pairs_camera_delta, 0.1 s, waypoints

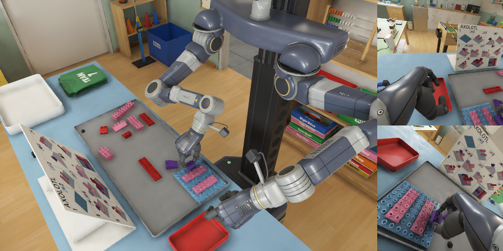R 4 139 1075, 3 75 66, -81 40 -42, 15, tips 16 27 124, 16 68 125, 6 45 63, -10 43 56, -22 42 51. L 74 219 800, -37 18 91, 74 -54 41, 15, tips 17 -26 107, 17 -67 108, 6 -44 74, -10 -40 66, -22 -39 59. Base. Camera 1649, -4 -74 -67

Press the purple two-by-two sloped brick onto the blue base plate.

R: position x=+0 y=+0 z=-1 grip=-14 thumb thumb_x=+1 thumb_y=+18 thumb_z=-5 index index_x=+2 index_y=-18 index_z=-5 middle middle_x=+0 middle_y=+0 middle_z=+0 ring ring_x=+0 ring_y=+0 ring_z=+0 little little_x=+1 little_y=-1 little_z=+1 | L: position x=+0 y=+0 z=+0 rotation rx=-0.1 ry=+0.0 rz=+0.0 grip=+1 thumb thumb_x=+0 thumb_y=+1 thumb_z=+0 index index_x=+0 index_y=+0 index_z=+0 middle middle_x=+0 middle_y=+0 middle_z=-1 ring ring_x=+0 ring_y=+0 ring_z=+0 little little_x=+0 little_y=+0 little_z=+0 | base forward=+0 left=+0 turn_left=+0.0
